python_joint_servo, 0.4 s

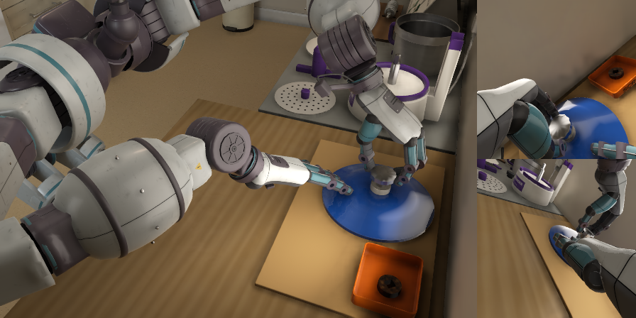R joints -42 111 87 134 77 -55 30, 622 -166 14, 7 4 -100, 76 65 8, 35, tips 73 128 92, 38 177 120, 6 189 127. L joints 150 28 -100 104 73 -71 71, 785 -54 84, 0 0 -100, -98 18 0, 35, tips 21 -32 152, 29 -92 155, 7 -83 153. Torso joints 228. Base. Camera 786 -791 676, -29 71 -64, 93 38 -1
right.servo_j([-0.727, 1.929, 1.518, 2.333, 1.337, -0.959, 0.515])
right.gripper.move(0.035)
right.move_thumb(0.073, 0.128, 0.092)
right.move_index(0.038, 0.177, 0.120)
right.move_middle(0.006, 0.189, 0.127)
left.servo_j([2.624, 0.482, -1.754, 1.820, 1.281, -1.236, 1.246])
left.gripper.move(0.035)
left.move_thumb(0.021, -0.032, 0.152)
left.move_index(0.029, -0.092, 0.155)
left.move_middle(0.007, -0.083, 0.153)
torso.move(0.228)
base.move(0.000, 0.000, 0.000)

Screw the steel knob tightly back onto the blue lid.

right.servo_j([-0.717, 1.963, 1.510, 2.301, 1.386, -1.017, 0.504])
right.gripper.move(0.020)
right.move_index(0.037, 0.177, 0.119)
right.move_middle(0.006, 0.180, 0.135)
left.servo_j([2.617, 0.499, -1.746, 1.819, 1.306, -1.176, 1.127])
left.gripper.move(0.018)
left.move_thumb(0.022, -0.053, 0.147)
left.move_index(0.029, -0.070, 0.150)
left.move_middle(0.007, -0.080, 0.152)
torso.move(0.226)
